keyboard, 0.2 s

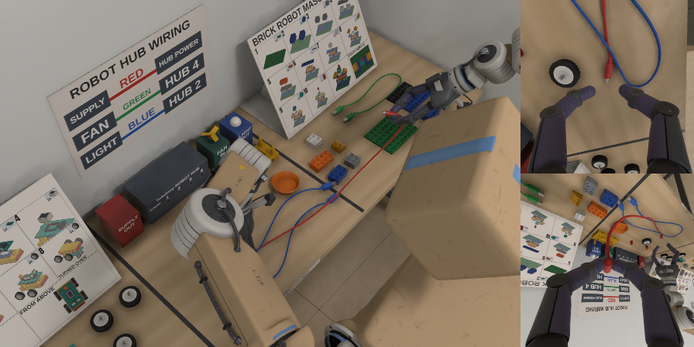R 302 899 881, -69 72 11, -16 0 -99, 6, tips 0 -10 145, 0 12 146. L -51 1092 658, 0 100 -1, 50 -1 -86, 30, tips 0 23 146, 0 -23 146. Base. Camera 1152, 0 78 62, 100 1 0

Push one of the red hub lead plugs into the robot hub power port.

R> x6
